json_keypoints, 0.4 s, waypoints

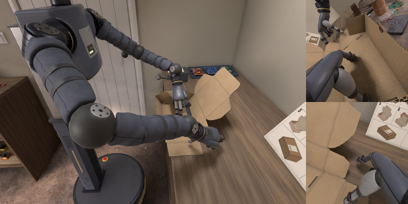R 589 -220 891, -1 40 -91, 100 4 0, 96, tips 15 -12 123, 24 104 125, 7 107 126, -10 40 66, -21 39 60. L 498 36 875, 2 -4 -100, -8 100 -4, 96, tips 15 14 122, 24 -106 124, 6 -107 126, -10 -40 66, -21 -39 60. Base. Camera 398 -736 1439, -3 83 -55, 100 0 -5
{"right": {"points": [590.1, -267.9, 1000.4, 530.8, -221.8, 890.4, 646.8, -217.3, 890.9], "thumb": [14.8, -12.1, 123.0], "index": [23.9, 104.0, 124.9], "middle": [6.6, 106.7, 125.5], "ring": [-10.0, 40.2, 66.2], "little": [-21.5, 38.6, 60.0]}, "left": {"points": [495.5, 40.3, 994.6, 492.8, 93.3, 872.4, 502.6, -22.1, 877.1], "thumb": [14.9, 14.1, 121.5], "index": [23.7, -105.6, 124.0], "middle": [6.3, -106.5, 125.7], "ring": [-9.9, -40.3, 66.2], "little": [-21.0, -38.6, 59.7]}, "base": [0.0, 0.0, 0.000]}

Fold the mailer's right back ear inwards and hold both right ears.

{"right": {"points": [584.0, -240.0, 995.3, 523.8, -195.5, 885.0, 639.7, -189.4, 885.3], "thumb": [15.1, -11.2, 123.4], "index": [24.1, 106.3, 124.2], "middle": [6.6, 107.3, 125.6], "ring": [-10.3, 40.1, 67.4], "little": [-21.2, 38.6, 60.1]}, "left": {"points": [496.8, 38.8, 974.6, 492.2, 91.7, 853.8, 502.4, -17.6, 855.4], "thumb": [14.1, 6.7, 123.2], "index": [23.7, -105.2, 124.1], "middle": [3.2, -108.9, 126.5], "ring": [-10.1, -40.6, 66.4], "little": [-21.1, -39.0, 59.8]}, "base": [-0.4, 0.0, 0.001]}
